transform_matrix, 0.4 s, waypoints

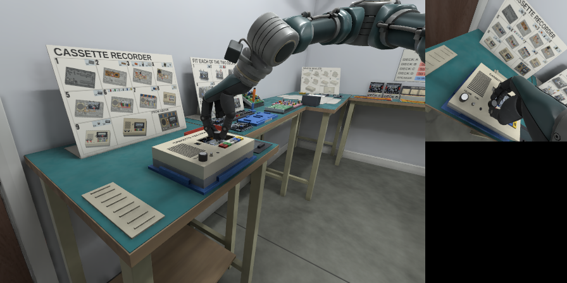R 484 -82 108, 0 0 -100, 100 8 0, 12, tips 15 32 124, 23 61 125, 6 58 125, -10 43 56, -22 42 50. Base. Camera 180 279 253, 62 -70 -34, -74 -67 3
matrix: -0.079 0.997 -0.004 0.484 0.997 0.079 0.004 -0.082 0.005 -0.004 -1.000 0.108; gripper: 0.012; thumb: 0.015 0.032 0.124; index: 0.023 0.061 0.125; middle: 0.006 0.058 0.125; ring: -0.010 0.043 0.056; little: -0.022 0.042 0.050
base: 0.000 0.000 0.000

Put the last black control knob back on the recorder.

matrix: -0.081 0.997 -0.007 0.468 0.997 0.081 0.007 -0.045 0.007 -0.006 -1.000 0.094; gripper: 0.000; thumb: 0.015 0.045 0.120; index: 0.023 0.057 0.124; middle: 0.006 0.051 0.122; little: -0.021 0.042 0.050
